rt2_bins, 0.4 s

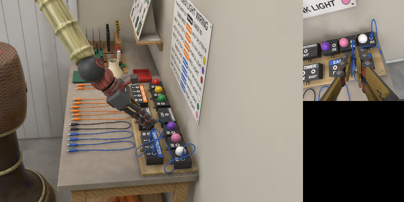R 593 -590 168, 67 -12 -73, -30 -95 -12, 10. Base. Camera 234 -1509 831, 32 80 -51, 94 -34 5

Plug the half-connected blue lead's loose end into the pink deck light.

0 191 122 109 98 85 133 240 128 128 128
